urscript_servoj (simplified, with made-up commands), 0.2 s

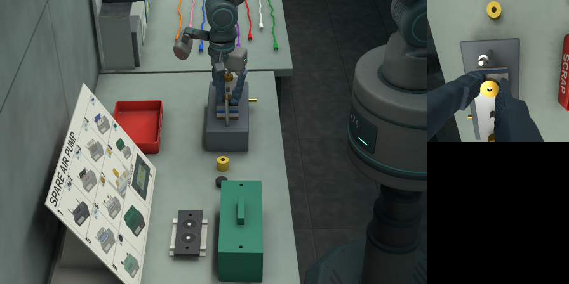R joints 14 31 115 -1 34 117, 506 -116 130, 0 -1 -100, 77 -64 0, 23. Torso joints 264. Camera 965 1348 1146, -22 -77 -60, -95 30 -2
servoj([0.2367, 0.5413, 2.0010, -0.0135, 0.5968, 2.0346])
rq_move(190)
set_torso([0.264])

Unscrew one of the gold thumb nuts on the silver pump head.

servoj([0.2243, 0.5449, 1.9914, -0.0112, 0.6084, 1.5128])
rq_move(254)
